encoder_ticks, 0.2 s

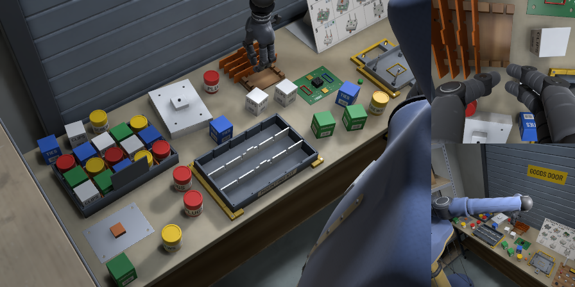R joints 97 73 -121 94 -66 2 -46, 639 -659 130, -2 3 -100, -92 39 3, 7, tips 0 -16 177, 15 14 178, -15 14 178. Torso joints 912. Base. Camera 125 452 1268, 32 -52 -79, -85 -52 0
3147,2878,674,3122,1299,2067,1523,7,0,-16,177,15,14,178,-15,14,178,912,0,0,2048

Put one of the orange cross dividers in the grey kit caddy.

3140,2868,665,3059,1321,2079,1472,7,0,-15,177,15,14,178,-15,14,178,913,0,0,2048
